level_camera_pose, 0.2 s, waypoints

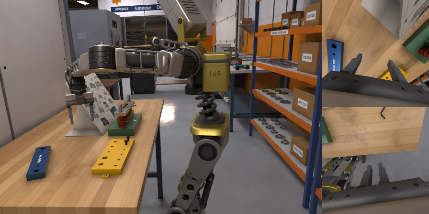R -34 200 1599, 0 100 0, -7 0 100, 18. L -355 309 1020, 0 100 0, 93 0 37, 74. Base. Camera 1283, -1 25 97, 100 4 0
R491550650500600500493500600018 L411577505500600500593500537074 B500500500

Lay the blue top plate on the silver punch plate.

L404580494500600500593500536074
